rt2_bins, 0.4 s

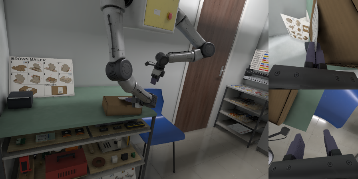R 15 -180 1047, 24 -11 -97, 32 -93 19, 47. L 61 17 922, 95 18 -27, -29 14 -95, 0. Base. Camera -653 741 1332, 65 -70 -31, -70 -71 13

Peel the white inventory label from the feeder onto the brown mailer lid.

0 128 128 128 128 128 128 127 127 129 127 133 138 128 221 128 128 128
